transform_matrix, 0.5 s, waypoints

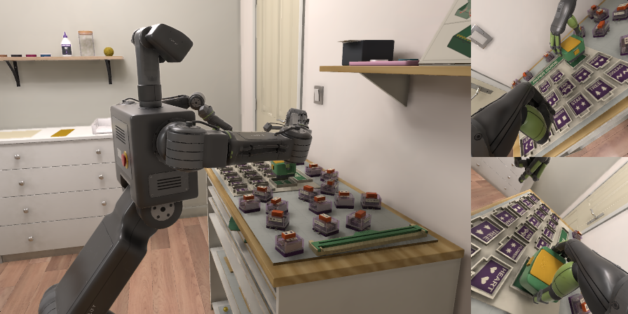R 570 133 963, 7 4 -100, 27 96 6, 90, tips 15 -5 124, 21 99 125, 4 100 125, -13 100 121, -28 96 107. L 422 360 1000, 0 0 -100, -94 35 0, 0, tips 21 -44 81, 17 -48 125, 6 -44 74, -10 -40 66, -23 -39 60. Base. Camera -258 -1013 1339, 46 85 -24, 88 -48 -1
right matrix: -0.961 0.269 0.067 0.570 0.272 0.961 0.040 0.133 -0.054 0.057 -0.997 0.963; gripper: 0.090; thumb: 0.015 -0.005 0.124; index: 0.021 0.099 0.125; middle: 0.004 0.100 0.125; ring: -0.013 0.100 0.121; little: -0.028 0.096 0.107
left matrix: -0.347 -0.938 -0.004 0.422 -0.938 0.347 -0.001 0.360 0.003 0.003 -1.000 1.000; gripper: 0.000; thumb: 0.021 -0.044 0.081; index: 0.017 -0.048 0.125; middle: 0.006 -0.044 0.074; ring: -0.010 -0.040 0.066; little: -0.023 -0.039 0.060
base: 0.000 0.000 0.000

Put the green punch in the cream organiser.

right matrix: -0.967 0.244 0.073 0.570 0.248 0.968 0.050 0.139 -0.059 0.066 -0.996 0.948; gripper: 0.075; thumb: 0.016 0.034 0.124; index: 0.020 0.078 0.128; middle: 0.004 0.088 0.126; ring: -0.013 0.092 0.122
left matrix: -0.347 -0.938 -0.004 0.422 -0.938 0.347 -0.001 0.359 0.002 0.003 -1.000 1.000; thumb: 0.022 -0.045 0.081; ring: -0.010 -0.041 0.067
